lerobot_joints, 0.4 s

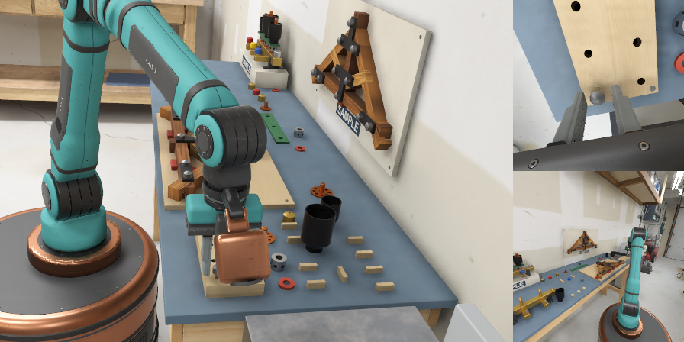R joints 78 14 92 0 74 24, 211 -719 49, 0 0 -100, 98 -22 0, 30. Base. Camera -62 -1352 560, 41 80 -44, 91 -40 10
{"j1.pos": 78.2, "j2.pos": 14.4, "j3.pos": 91.7, "j4.pos": 0.0, "j5.pos": 73.8, "j6.pos": 24.3, "grip.pos": 27, "forward.pos": 0.0, "left.pos": 0.0, "turn_left.pos": 0.0}

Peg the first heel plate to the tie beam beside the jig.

{"j1.pos": 78.2, "j2.pos": 14.3, "j3.pos": 91.8, "j4.pos": 0.0, "j5.pos": 73.8, "j6.pos": 24.3, "grip.pos": 27, "forward.pos": 0.0, "left.pos": 0.1, "turn_left.pos": 0.0}
